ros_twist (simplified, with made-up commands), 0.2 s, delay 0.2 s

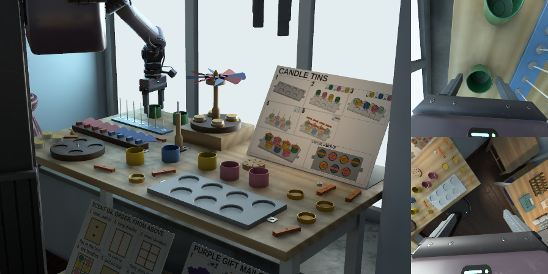R 393 -471 495, 0 0 -100, 0 -100 0, 110. L 419 647 34, 0 0 -100, -79 -62 0, 76. Base. Camera -107 -1598 665, 30 90 -31, 95 -31 0

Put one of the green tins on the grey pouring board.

right_twist: {linear: {x: 0.000, y: 0.000, z: 0.000}, angular: {x: 0.00, y: 0.00, z: 0.00}}
right_gripper: {position: 0.110}
left_twist: {linear: {x: 0.003, y: 0.000, z: -0.004}, angular: {x: 0.00, y: 0.00, z: 0.00}}
left_gripper: {position: 0.076}
cmd_vel: {linear: {x: 0.000, y: 0.000}, angular: {z: 0.00}}
